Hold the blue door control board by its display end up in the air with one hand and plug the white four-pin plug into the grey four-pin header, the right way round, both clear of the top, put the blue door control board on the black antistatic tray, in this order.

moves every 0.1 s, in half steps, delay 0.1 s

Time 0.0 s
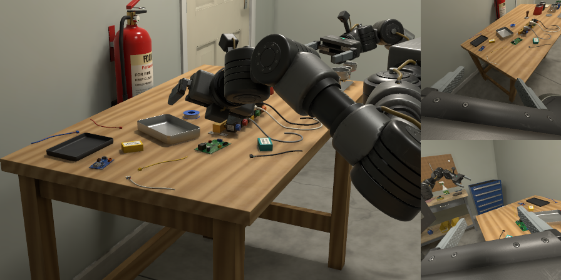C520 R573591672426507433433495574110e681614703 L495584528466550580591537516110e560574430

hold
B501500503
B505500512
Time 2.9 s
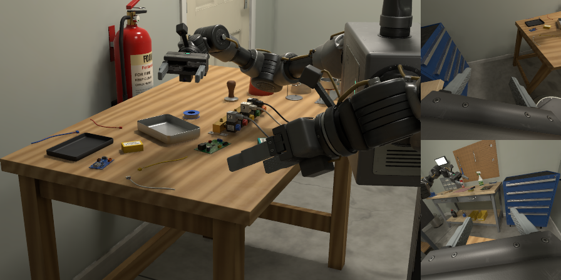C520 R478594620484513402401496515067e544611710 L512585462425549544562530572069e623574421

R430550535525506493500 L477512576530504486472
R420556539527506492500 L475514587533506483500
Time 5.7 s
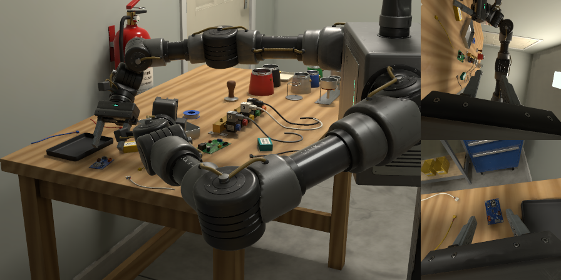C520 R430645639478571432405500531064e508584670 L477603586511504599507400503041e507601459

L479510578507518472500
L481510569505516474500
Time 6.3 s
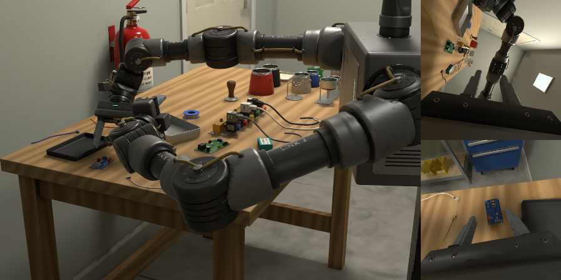C520 R430645639478571432405500531064e508584670 L472606604526495596483401499041e498607484

hold
hold
R497506496
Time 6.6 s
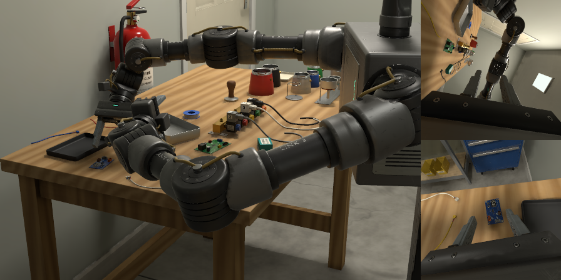C520 R430645639478571432405500531064e508584670 L472606604526494596483402499041e497608485

R494514493
R491524487502502500500
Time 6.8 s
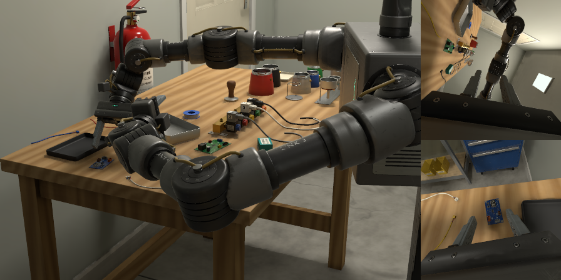C520 R429647638479570432405500531064e508584668 L472606604526494596483402499041e497608485

R489530486
R490528490
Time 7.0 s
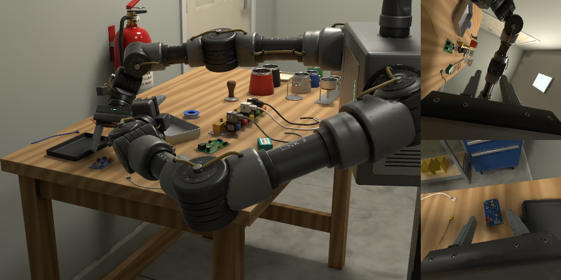C520 R428649637478571433405500531064e507585667 L472606604526494596483402499041e497608485

R495522497
R500516498
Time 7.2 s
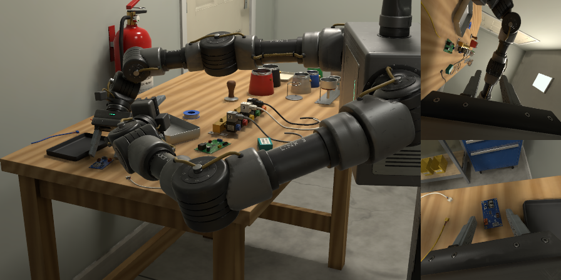C520 R427652636478571433405500531064e506587664 L472606604526494596483402499041e497608485

R500512500
hold
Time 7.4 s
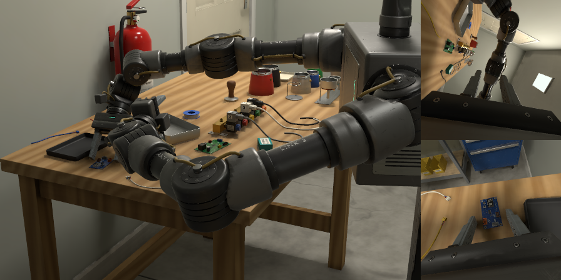C520 R427653636478571433405500531063e506589664 L472606604526495596483401499041e497608485

hold
R500504500500500500500
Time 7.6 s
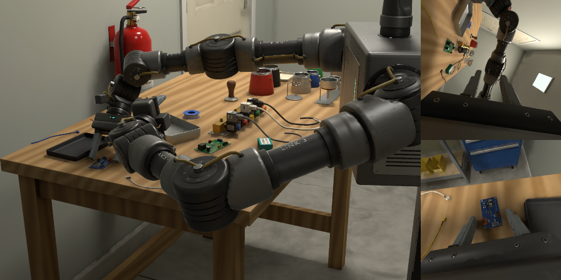C520 R427653636478571433405500531064e506589664 L472606604526494596483401499041e497608485

hold
hold
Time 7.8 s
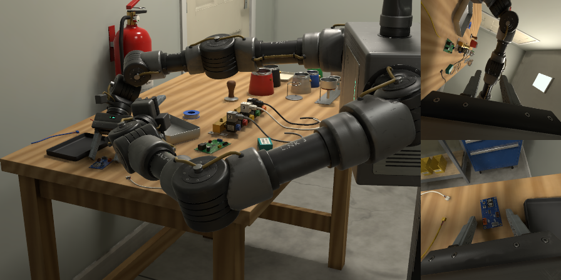C520 R427653636478571433405500531064e507589664 L472606604526495596483401499041e497608485

R500504500500500500460
R500504500500500500460
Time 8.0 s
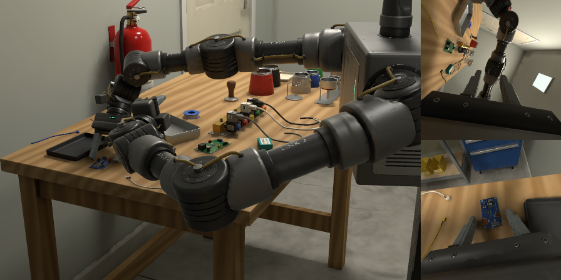C520 R427653636478571433405500531064e507589664 L472606604526494596483401499041e497608485

R500504500500500500460
R500504500500500500460
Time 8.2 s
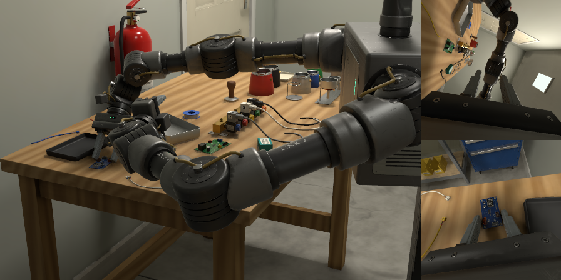C520 R427653636478571433405500531039e507589664 L472606604526495596483401499041e497608485

R500504500502500500490
R500504500502500500490e498502490
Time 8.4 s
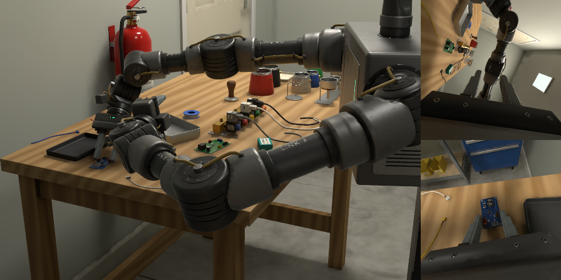C520 R427653636478570433405500531039e507589664 L472606604526494596483401499041e497608485

R500496500500500500490
R502482500
